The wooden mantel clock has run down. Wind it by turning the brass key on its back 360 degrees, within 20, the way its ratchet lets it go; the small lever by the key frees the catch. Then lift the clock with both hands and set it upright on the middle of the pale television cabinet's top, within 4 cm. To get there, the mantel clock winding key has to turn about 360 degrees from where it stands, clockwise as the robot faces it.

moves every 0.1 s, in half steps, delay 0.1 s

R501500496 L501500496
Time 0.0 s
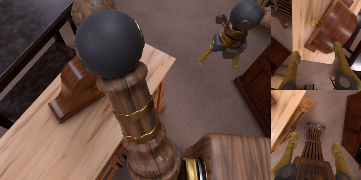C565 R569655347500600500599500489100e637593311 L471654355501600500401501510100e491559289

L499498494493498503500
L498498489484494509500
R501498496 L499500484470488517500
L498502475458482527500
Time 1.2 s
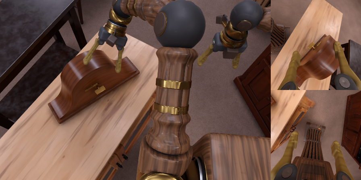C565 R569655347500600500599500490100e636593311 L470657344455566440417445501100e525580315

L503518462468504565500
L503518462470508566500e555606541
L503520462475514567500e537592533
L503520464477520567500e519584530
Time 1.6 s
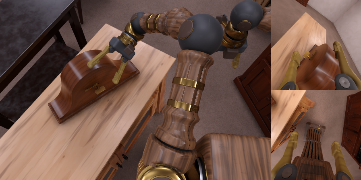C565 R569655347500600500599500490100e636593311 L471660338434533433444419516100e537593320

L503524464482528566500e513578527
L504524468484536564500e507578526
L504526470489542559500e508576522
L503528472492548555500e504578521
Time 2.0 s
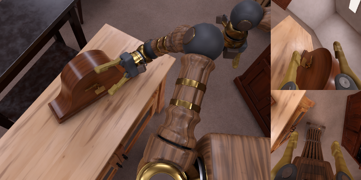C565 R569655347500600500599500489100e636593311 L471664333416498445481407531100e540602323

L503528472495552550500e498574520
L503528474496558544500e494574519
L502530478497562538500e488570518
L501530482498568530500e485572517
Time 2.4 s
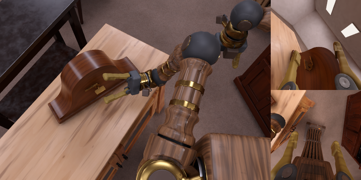C565 R569654347500600500599500489100e637593311 L471669329407472474518408534100e541612325

L501532484502570523500e487568514
L501532486504572513500e497568508
L502532490503572505500e508566501
L501528494503574496500e502556502
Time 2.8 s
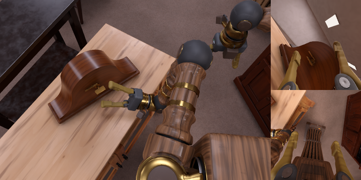C565 R569655347500600500599500489100e637593311 L472675327408462512539411521100e540622326

L499528496502572488500e504546501
L496528499500570480500e505546497
L495526503499568471500e513536494
L495524505498564465500e509528496
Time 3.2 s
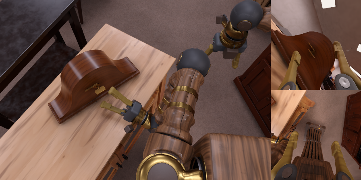C565 R569655347500600500599500489100e636593311 L471679328418470549536407504100e541631326

L492522509497560459500e502518498
L492520511495556452500e494508501
L492518511494546454500e487500504
L492512509493536460500
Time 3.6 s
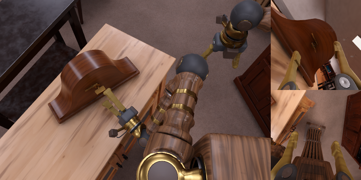C565 R569654347500600500599500490100e636593311 L470682330434490574513401498100e540635326

L493508505495522471500
L496504501
hold
hold
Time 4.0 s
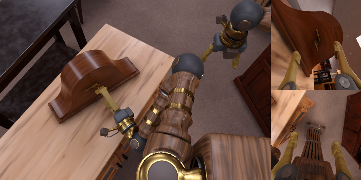C565 R569655347500600500599500490100e637593311 L469684331441500581500400500100e538635327

hold
hold
hold
L499498494
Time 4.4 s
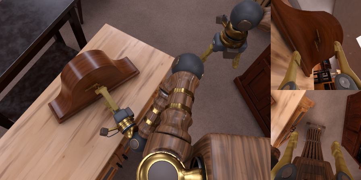C565 R569655347500600500599500489100e637593311 L469684331441500581500400500100e538635327

L497498493
hold
hold
hold
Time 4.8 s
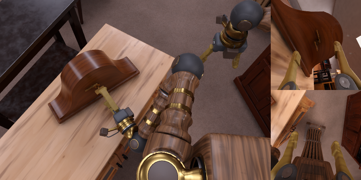C565 R569655347500600500599500489100e637593311 L469683331441500581500400500100e538635327

L491498506500502500460
L483496517502502500460
L477496524502502500460
L478496522500500500469
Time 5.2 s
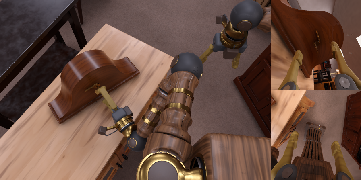C565 R569655347500600500599500490100e637593311 L467683334442500581500400500067e537634327

L482498519500500500500
L485498516
hold
L493500503
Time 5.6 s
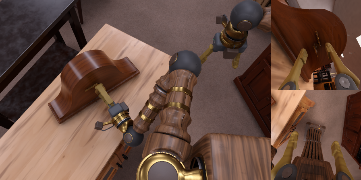C565 R569655347500600500599500490100e637593311 L465683337442500581500400500056e536632328

hold
L499500496500500500460
L499500496500500500460
L499500496500500500460
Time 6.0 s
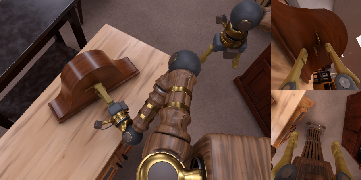C565 R569655347500600500599500489100e637593311 L464683338442500581500400500039e536632328

L499498496500500500461
hold
hold
L499500496497500506500
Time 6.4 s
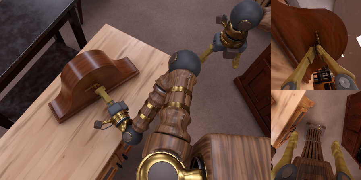C565 R569655347500600500599500489100e637593311 L464683338442500581500400500002e536632328

L499500496475500536500e519496495
L499500496450500570500e513492498
L499500496432500595500e513494496
L499500496423500606500e513490498
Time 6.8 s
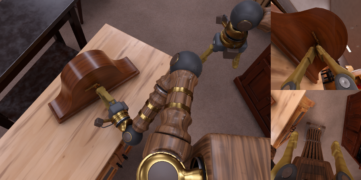C565 R569655347500600500599500490100e636593311 L464683338442500581531407521002e537633327

L499500496420500611500e511492498
L499500496420500613500e510490500
L499500496420500613500e508490499
L499500496420498613500e504486501
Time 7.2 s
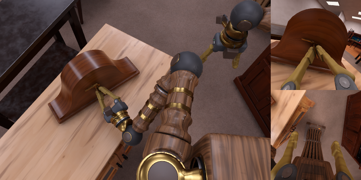C565 R569655347500600500599500490100e636593311 L464683338442500582575461553002e537633327

L499500496420498613500e506488499
L499500496420498611500e504488499
L499500496420500611500e515494497
L499500496418500611500e511490498
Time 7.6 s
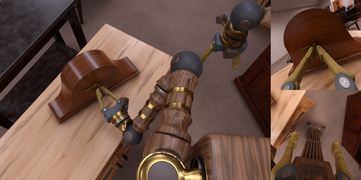C565 R569655347500600500599500489100e636593311 L464683338442500581575538554002e537633327

L499500496418500613500e511492498
L499500496418500613500e509492498
L499500496418500613500e504490499
L499500496423500606500e500484502
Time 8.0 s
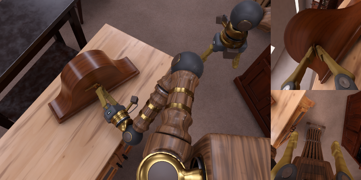C565 R569654347500600500599500490100e636593311 L464683338442500581530593522002e538633327

L499500496445500577500e495484503
L499500496470500541540
L499500496489500516540
L499498496497500506540
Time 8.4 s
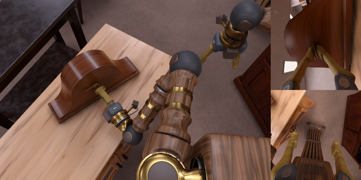C565 R569655347500600500599500490100e636593311 L464683338442500581498600499020e536633328

L499498496500500502536
L499498496500500500500
hold
L499500496505500493500
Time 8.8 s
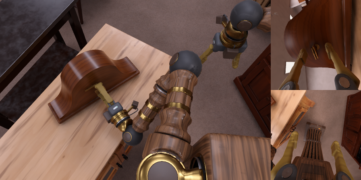C565 R569655347500600500599500489100e636593311 L464683338442500581497600498056e536633328

L499500496527500464500
L499500496552500430500
L499500496571500403500e455464512
L499498496579500393500e470472507
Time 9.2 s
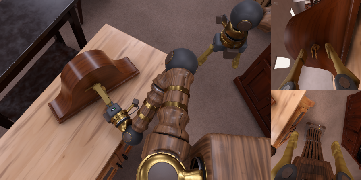C565 R569655347500600500599500490100e637593311 L464683338442500581528594520056e531630329

L501500496580500389500e492482501
L499498496582500389500e511490498
L499498496582500389500e517492497
L499498496582500389500e506488499
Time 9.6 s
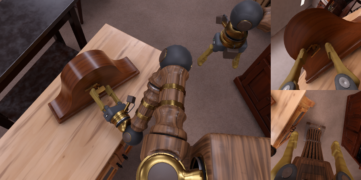C565 R569655347500600500599500489100e637593311 L464683338442500581574542553056e529629330

L499500496582500389500e504490499
L499500496582500389500e510488500
L499500496582500389500e514490499
L499498496582500389500e506488499
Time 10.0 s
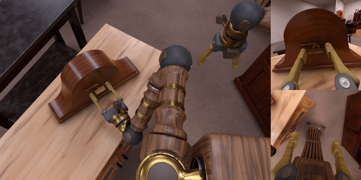C565 R569655347500600500599500489100e637593311 L464683338442500581576465555056e529629330

L499498496582500389500e500486500
L499500496582500387500e502490498
L499500496582500387500e513490498
L499500496577500394500e514490499
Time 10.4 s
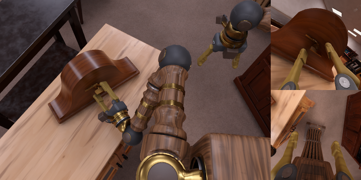C565 R569655347500600500599500490100e637593311 L464683338442500581533409523056e528629330

L499498496555500425500
L499500496530500459500
L499498496513500484500
L501500496505500495460
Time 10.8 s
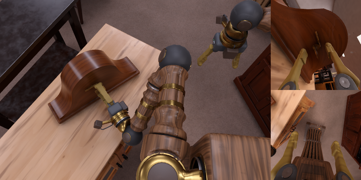C565 R569655347500600500599500490100e637593311 L464683338442500581500400500056e528629330

L499500496502500498460
L499500496500500500460
L499500496500500500462
hold
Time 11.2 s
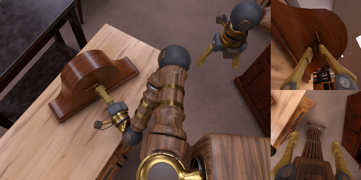C565 R569655347500600500599500489100e637593311 L464683338442500582500400500002e528629330

hold
L499500496495500505500
L499500496473498536500
L499500496448498570500
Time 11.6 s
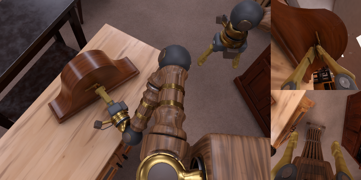C565 R569655347500600500599500489100e636593311 L464683338442500582510401507002e529629330

L499500496431500597500e575522481
L499500496423500608500e547508488
L499500496420500611500e517496495
L499500496420500611500e513494496
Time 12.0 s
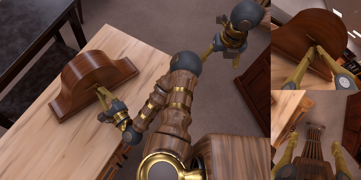C565 R569655347500600500599500490100e636593311 L464683338442500581557428541002e537633327

L499500496420500613500e513492498
L499500496420500613500e513492498
L499500496420500613500e508490499
L499500496420500613500e506490499
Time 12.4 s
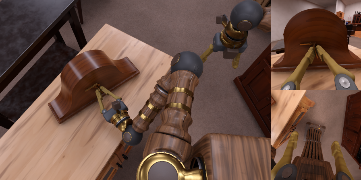C565 R569655347500600500599500490100e636593311 L464683338442500582582499558002e537633327

L499500496420500613500e504488501
L499500496420500613500e508490499
L499500496420500613500e504488501
L499500496420500613500e510490500
